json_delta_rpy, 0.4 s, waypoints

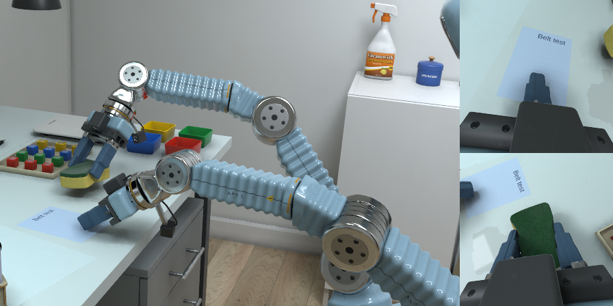R 526 -551 804, 62 29 -73, 43 -90 0, 51. L 585 -372 769, 55 -60 -58, -74 -67 0, 0. Camera 976 755 1320, -50 -81 -32, -86 51 6

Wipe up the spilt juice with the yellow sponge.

{"right": {"position": {"x": 2.1, "y": -6.8, "z": -3.9}, "rotation": {"roll": 0.0, "pitch": 0.0, "yaw": 2.0}, "grip": 0.52}, "left": {"position": {"x": 0.3, "y": -0.2, "z": -5.6}, "rotation": {"roll": 0.5, "pitch": 0.5, "yaw": 0.0}}}
